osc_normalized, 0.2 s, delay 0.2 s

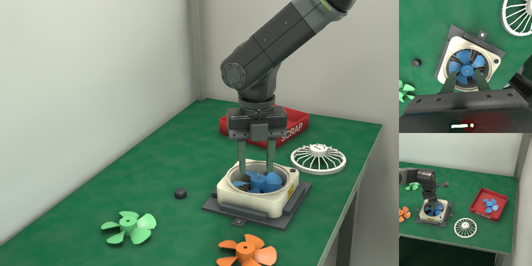R 533 -76 76, 1 0 -100, -86 -51 -1, 44. Camera 189 752 584, 45 -78 -43, -88 -47 -5

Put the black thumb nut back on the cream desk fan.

[0.178, 0.074, 0.018, -0.013, 0.000, 0.668, 0.20]
